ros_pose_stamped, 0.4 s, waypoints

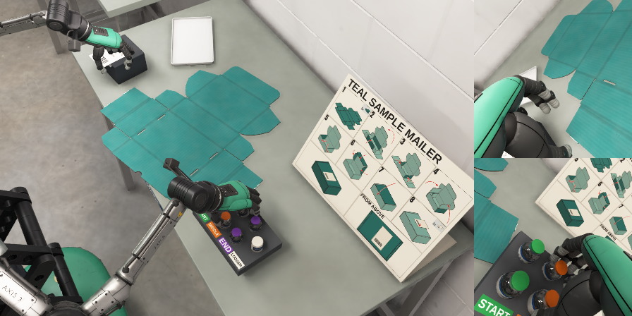R 544 -304 934, 4 -2 -100, 99 10 4, 70, tips 15 5 125, 21 90 126, 4 90 126, -12 85 121, -27 85 110. L 490 267 967, 0 1 -100, -98 18 0, 52, tips 15 -13 125, 24 -80 125, 6 -80 125, -10 -40 66, -22 -39 59. Base. Camera 244 -849 1947, 30 53 -79, 86 -51 -1
right_pose: {position: {x: 0.5436, y: -0.3037, z: 0.9338}, orientation: {x: 0.670, y: 0.742, z: 0.005, w: 0.022}}
right_gripper: {position: 0.0705}
right_thumb: {thumb_x: 0.0150, thumb_y: 0.0045, thumb_z: 0.1246}
right_index: {index_x: 0.0210, index_y: 0.0896, index_z: 0.1258}
right_middle: {middle_x: 0.0036, middle_y: 0.0904, middle_z: 0.1258}
right_ring: {ring_x: -0.0121, ring_y: 0.0853, ring_z: 0.1214}
right_little: {little_x: -0.0270, little_y: 0.0850, little_z: 0.1095}
left_pose: {position: {x: 0.4898, y: 0.2668, z: 0.9675}, orientation: {x: -0.641, y: 0.768, z: 0.002, w: 0.004}}
left_gripper: {position: 0.0521}
left_thumb: {thumb_x: 0.0149, thumb_y: -0.0130, thumb_z: 0.1246}
left_index: {index_x: 0.0240, index_y: -0.0798, index_z: 0.1254}
left_middle: {middle_x: 0.0058, middle_y: -0.0803, middle_z: 0.1255}
left_ring: {ring_x: -0.0098, ring_y: -0.0401, ring_z: 0.0661}
left_little: {little_x: -0.0216, little_y: -0.0390, little_z: 0.0593}
base: {forward: 0.0000, left: 0.0000, turn_left: 0.000}

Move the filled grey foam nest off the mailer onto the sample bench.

right_pose: {position: {x: 0.5405, y: -0.4047, z: 0.9341}, orientation: {x: 0.694, y: 0.720, z: 0.003, w: 0.026}}
right_gripper: {position: 0.0553}
right_thumb: {thumb_x: 0.0164, thumb_y: 0.0436, thumb_z: 0.1186}
right_index: {index_x: 0.0190, index_y: 0.0665, index_z: 0.1245}
right_middle: {middle_x: 0.0048, middle_y: 0.0750, middle_z: 0.1241}
right_ring: {ring_x: -0.0122, ring_y: 0.0860, ring_z: 0.1214}
right_little: {little_x: -0.0271, little_y: 0.0849, little_z: 0.1096}
left_pose: {position: {x: 0.4895, y: 0.2670, z: 0.9675}, orientation: {x: -0.641, y: 0.768, z: 0.002, w: 0.004}}
left_index: {index_x: 0.0240, index_y: -0.0799, index_z: 0.1254}
left_little: {little_x: -0.0214, little_y: -0.0389, little_z: 0.0593}
base: {forward: -0.0002, left: -0.0001, turn_left: 0.000}
